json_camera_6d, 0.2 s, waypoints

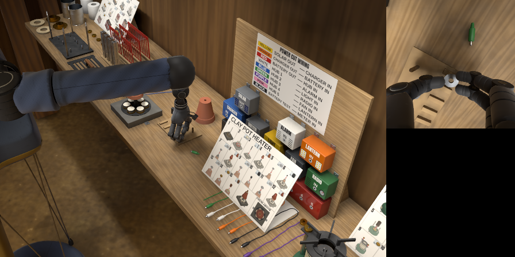R -58 37 2181, -1 78 63, -49 54 -68, 20, tips 0 -23 159, 15 19 160, -15 21 160. Base. Camera 1439, 1 -78 -63
{"arm": {"position": [-0.058, 0.037, 2.181], "rotation": [0.870, 0.315, -0.379, -0.493, 0.543, -0.680], "gripper": 0.020, "thumb": [0.000, -0.023, 0.159], "index": [0.015, 0.019, 0.160], "middle": [-0.015, 0.021, 0.160]}, "base": [0.000, 0.000, 0.000]}

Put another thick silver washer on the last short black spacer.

{"arm": {"position": [-0.075, 0.009, 2.182], "rotation": [0.870, 0.315, -0.378, -0.493, 0.542, -0.681], "gripper": 0.016, "thumb": [0.000, -0.021, 0.158], "index": [0.015, 0.018, 0.160], "middle": [-0.015, 0.019, 0.159]}, "base": [0.000, 0.000, 0.000]}
